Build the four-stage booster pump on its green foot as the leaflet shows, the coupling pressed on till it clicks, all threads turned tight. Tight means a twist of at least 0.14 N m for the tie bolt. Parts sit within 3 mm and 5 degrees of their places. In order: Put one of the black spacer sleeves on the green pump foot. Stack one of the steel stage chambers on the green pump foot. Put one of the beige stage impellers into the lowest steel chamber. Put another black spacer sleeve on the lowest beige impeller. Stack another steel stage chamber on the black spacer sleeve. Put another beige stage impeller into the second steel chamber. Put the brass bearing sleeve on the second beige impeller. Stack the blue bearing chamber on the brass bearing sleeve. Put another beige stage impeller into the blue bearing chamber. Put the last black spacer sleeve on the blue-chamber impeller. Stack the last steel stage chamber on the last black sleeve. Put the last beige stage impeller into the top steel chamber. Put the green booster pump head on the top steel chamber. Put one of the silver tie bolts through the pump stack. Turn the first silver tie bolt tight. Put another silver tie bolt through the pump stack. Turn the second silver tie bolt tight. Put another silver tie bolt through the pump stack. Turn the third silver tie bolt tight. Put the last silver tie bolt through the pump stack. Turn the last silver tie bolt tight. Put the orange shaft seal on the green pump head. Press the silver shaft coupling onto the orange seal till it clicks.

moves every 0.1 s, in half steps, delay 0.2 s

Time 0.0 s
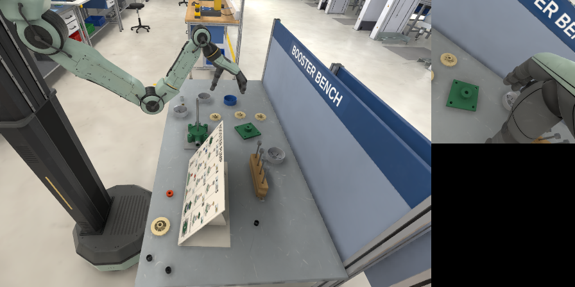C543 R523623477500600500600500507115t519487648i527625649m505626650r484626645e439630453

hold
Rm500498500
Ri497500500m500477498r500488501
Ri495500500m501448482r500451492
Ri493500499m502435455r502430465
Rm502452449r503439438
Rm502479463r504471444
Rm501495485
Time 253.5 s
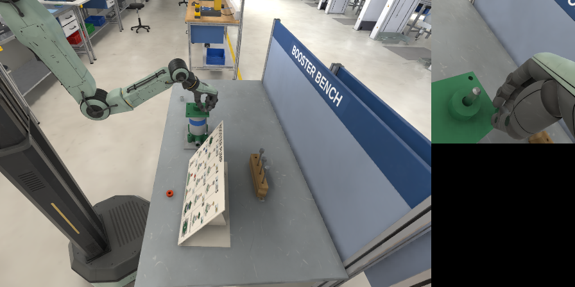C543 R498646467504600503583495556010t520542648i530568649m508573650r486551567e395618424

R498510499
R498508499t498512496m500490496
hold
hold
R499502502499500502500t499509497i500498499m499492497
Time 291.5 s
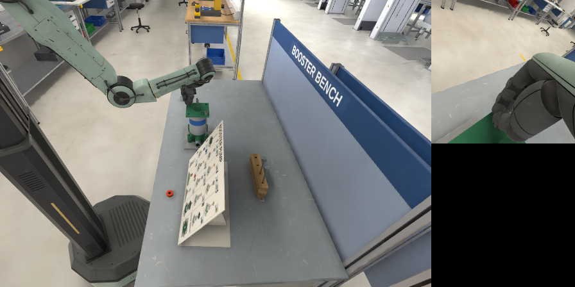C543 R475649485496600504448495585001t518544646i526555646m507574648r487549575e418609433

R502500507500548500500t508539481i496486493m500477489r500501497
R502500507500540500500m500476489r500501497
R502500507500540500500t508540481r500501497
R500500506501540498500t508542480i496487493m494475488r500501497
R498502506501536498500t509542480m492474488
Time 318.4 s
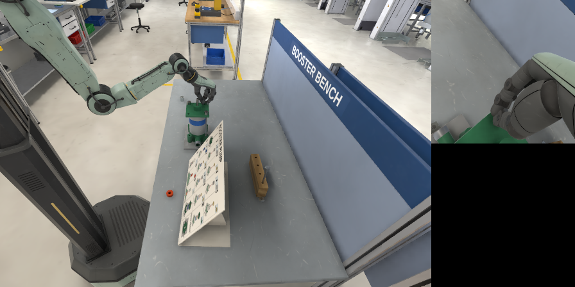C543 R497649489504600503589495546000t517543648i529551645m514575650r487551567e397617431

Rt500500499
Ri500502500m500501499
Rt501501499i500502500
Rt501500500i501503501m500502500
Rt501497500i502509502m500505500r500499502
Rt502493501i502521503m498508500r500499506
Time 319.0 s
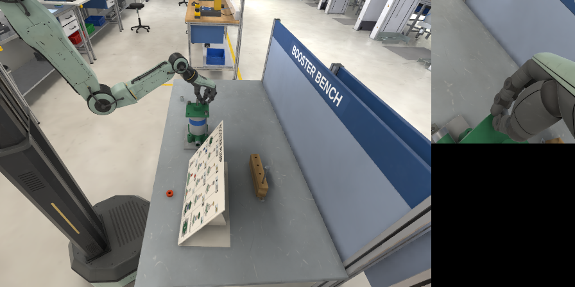C543 R497649490505600502590495544006t517540648i529552645m513576650r487551567e397617431

Rt502493501i501529504m497506500r500498509
Rt502496501i500529504m496502500r500498508
Rt501499500i500511502m497498500r500499506
Ri500499501m498497500r500500504
Rm499497500
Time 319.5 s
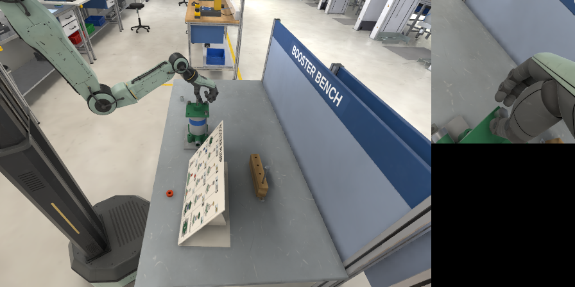C543 R497649490505600502590495544031t519533649i530583649m510583650r487549576e397617431

Ri500496500m500497500
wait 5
R502502501
Rt501500501
hold
R500504500
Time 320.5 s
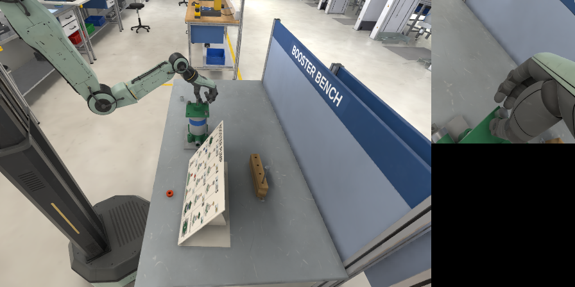C543 R497649490505600502590495544027t519533649i531579650m508579650r487549579e397617431

hold
R500500500t501499500i500501500m500501500
R501484498
R507464485
R524454453t499500499
R539454427
R552460416
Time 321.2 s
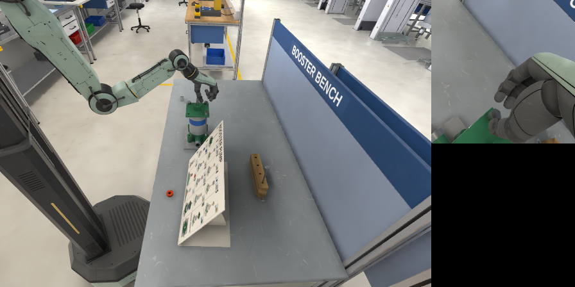C543 R499644487505600502590495544028t520533649i531580650m509580650r487549579e398617432

R559468419
R565474421499498502500
R568476424
R567478421
R564482418
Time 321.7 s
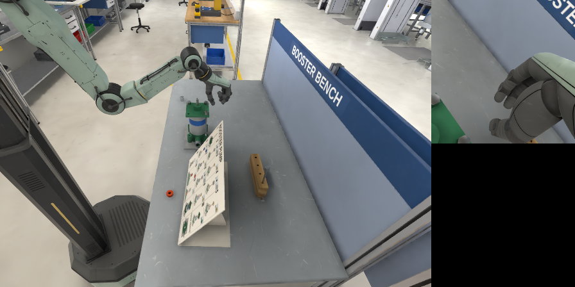C543 R512635467504600503589495545028t519533648i531580650m508580650r487549579e409613428

R560488415499506497500
R557494412499512497500
R552500410500516500500
R548506408500520500500
R544512407498522499500
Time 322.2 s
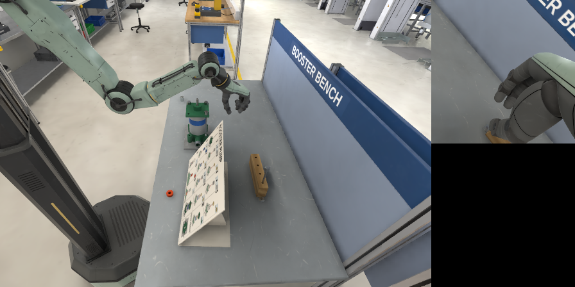C543 R532631442504600502591495540028t519533648i531580650m508580650r487549579e423607421

R542514407499524497500
R540514406499526497500
R541514404498526499500
R543516405498526499500
R542516407499528497500
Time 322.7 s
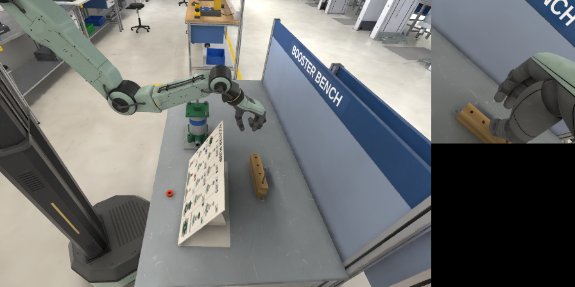C543 R545634416504600502598495519028t519533648i531580650m508580650r487549579e430603413

R542514407499526497500
R541518408498526499500
R539528416498524499500
R532540435499520497500
R520546467499512497500
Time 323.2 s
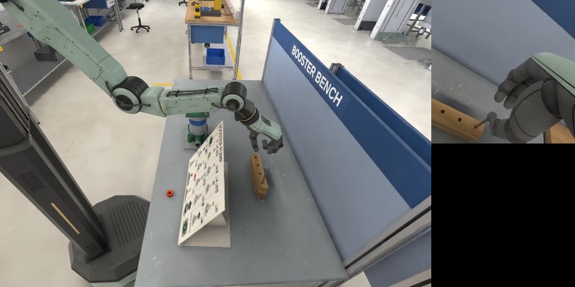C543 R557639390504600500600496495028t519533648i531580650m508580650r487549579e439595405

R508544496
R502526507
hold
R499498502498502499500
hold
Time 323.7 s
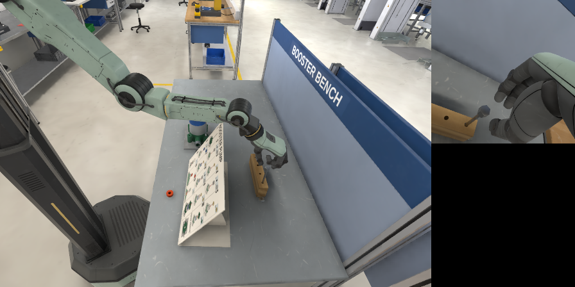C543 R561649384505600500599495488028t519533648i531580650m508580650r487549579e443590402

R500500500500500500500
R503508505
R511526518
R516542527
R512544521
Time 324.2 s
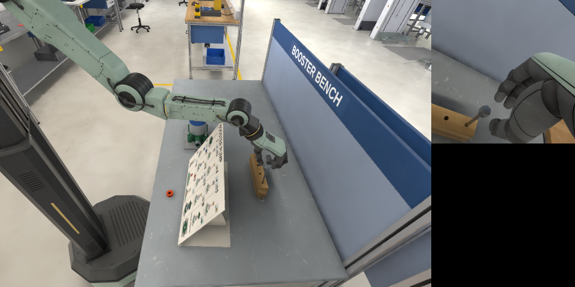C543 R561650385505600500599495487028t519533648i531580650m508580650r487549579e443590402

R506536508t500501500i500498500m500497500
R502520501t500504500i500496500m500495500
R500506500i500496500m500495500
R497502501t500504500i500496500m500495500
Rt500503500i500496500m500496500
